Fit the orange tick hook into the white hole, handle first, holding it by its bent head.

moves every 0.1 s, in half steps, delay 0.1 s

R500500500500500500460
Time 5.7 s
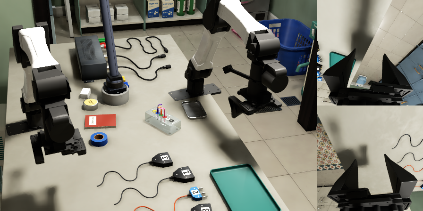C532 R442697496500600502592499540075 L576698554498600500592501540075

R507498507499494499460
R519496518497484494460
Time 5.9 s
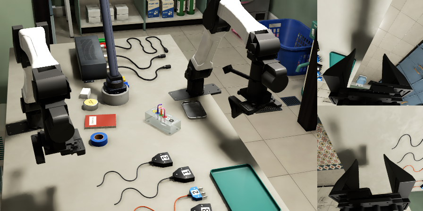C532 R442697496501600502592499540060 L576698554498600500592501539075

R534494534495476491460
R550492552495470491500
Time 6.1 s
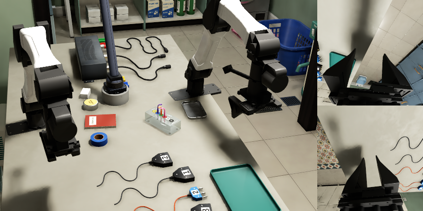C532 R444698497502600502589498545020 L576698554498600500592501539075

R564492569493464490500
R573496579495458488500
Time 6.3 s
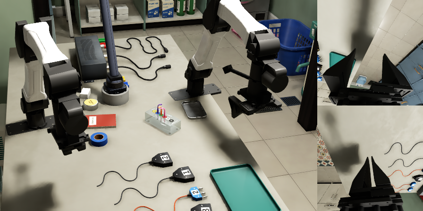C532 R449697503504600501584496554008 L576698554498600500592501539075

R576498585493452487500
R577498587495444486500
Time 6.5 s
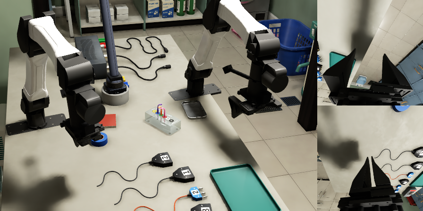C532 R456697511507600500575495566008 L576698554498600500592501539075

R578496591494436484500
R578496591492430483500
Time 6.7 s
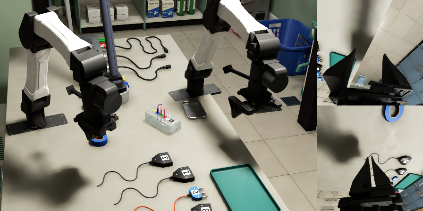C532 R464697519511599500561493579008 L576698554498600500592501540075

R578496591492428483500
R577496592492426483500
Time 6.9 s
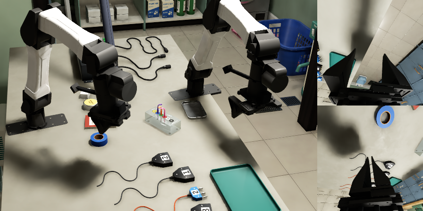C532 R472697527516599501540493591008 L576698554498600500592501539075

R580500592494428484500
R581506591496432487500
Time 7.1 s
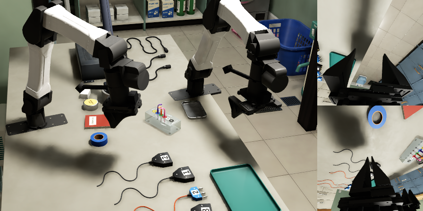C532 R480697536520598503516494599008 L576698554498600500592501539075

R583508593496440490500
R583508593496448490500
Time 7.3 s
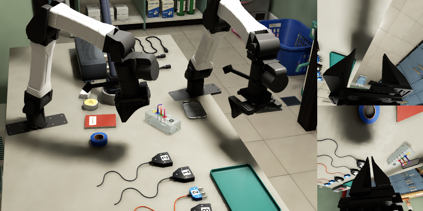C532 R487698545523597506494495600008 L576698554498600500592501539075

R584506591496456490500
R581504585495466491500
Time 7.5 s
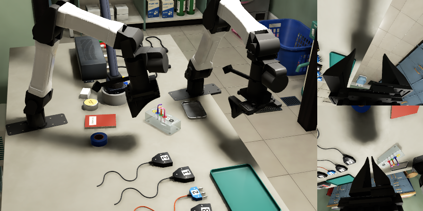C532 R494699554525597508478497597008 L576698554498600500592501540075

R577504581495474494500
R568504579496478498500
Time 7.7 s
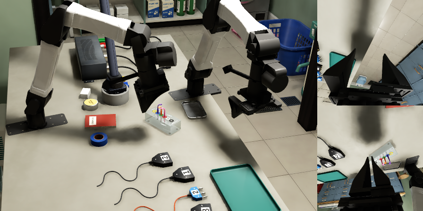C532 R502699562526596509468499595008 L576698554498600500592501539075

R554508567497484500500
R539510551499492501500
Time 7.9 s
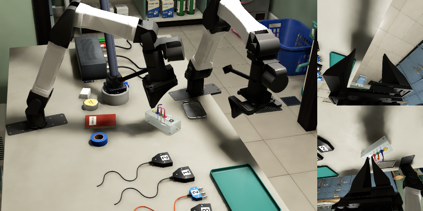C532 R508699569526596510461501592008 L576698554498600500592501539075

R530512535499498501500
R529514522499500499500
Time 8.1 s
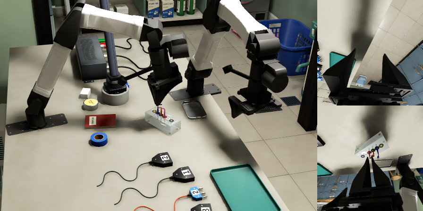C532 R511700573526596511459501591008 L576698554498600500592501539075

R521520514
R508522506499500501500
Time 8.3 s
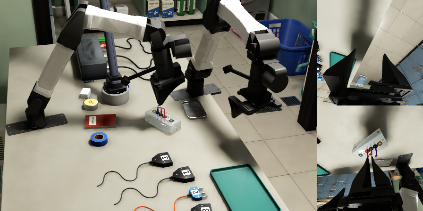C532 R513701575526596511459501591008 L576698554498600500592501539075

R503520503
hold
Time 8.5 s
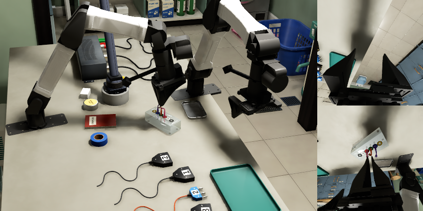C532 R514702576526596512458500591008 L576698554498600500592501539075

hold
hold
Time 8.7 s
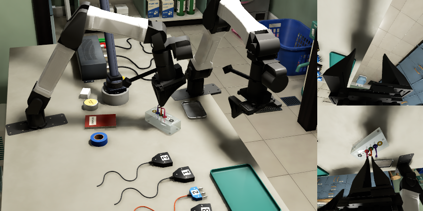C532 R514702576527596512458501591008 L576698554498600500592501539075

R501506504499500501500
R505500509499498499500
R507500510499498496500
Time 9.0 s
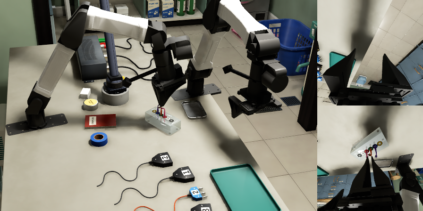C532 R514702576527596512458501591008 L576698554498600500592501539075

R509500510499498496500
R510500507499498496500
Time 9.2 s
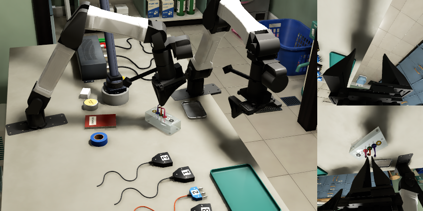C532 R515702577527595512457501590008 L576698554498600500592501539075

R507500507
R507500505499500496500
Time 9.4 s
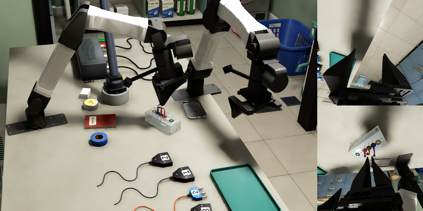C532 R515702578528595512457501590008 L576698554498600500592501539075

hold
hold
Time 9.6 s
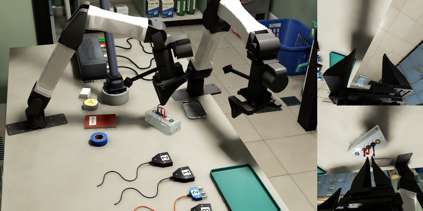C532 R516702578529595512457502590008 L576698554498600500592501540075

R500502500
hold
R500500500
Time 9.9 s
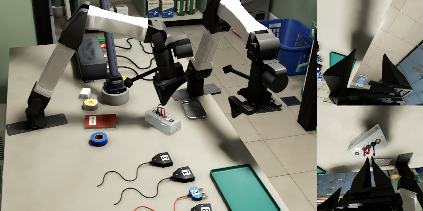C532 R516702578529595512457502590008 L576698554498600500592501539075

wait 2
R500500494499504501500
R498498489498506504500
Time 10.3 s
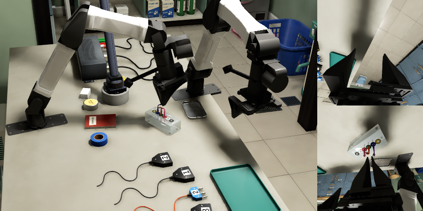C532 R516702578529595512457502590008 L576698554498600500592501539075

R498496491497506506500
R502496490498506504500
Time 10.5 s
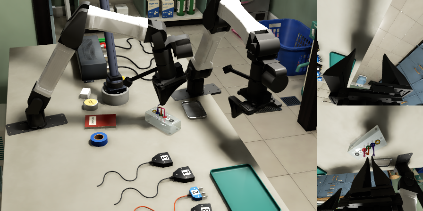C532 R515702577528595512458501591008 L576698554498600500592501539075

R503500492498504504500
R500502492498504504500
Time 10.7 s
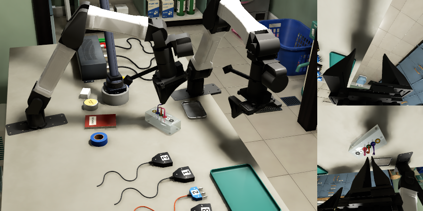C532 R515701577527595511459501591008 L576698554498600500592501539075

R499504493498504504500
R500502494
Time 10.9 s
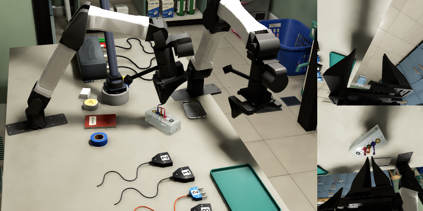C532 R515701577527596511459501591008 L576698554498600500592501539075

hold
hold
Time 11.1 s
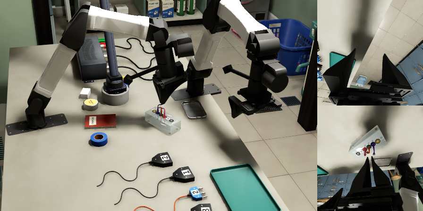C532 R515701577526596511459500591008 L576698554498600500592501540075

hold
R502504496499502501500
R501504499499500499500
R503508497
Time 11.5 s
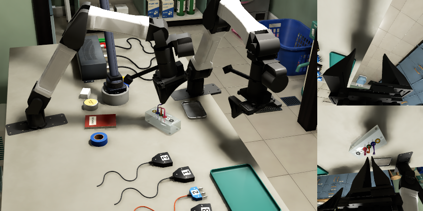C532 R515701577526596511459500591008 L576698554498600500592501539075

R503510494
R502508496
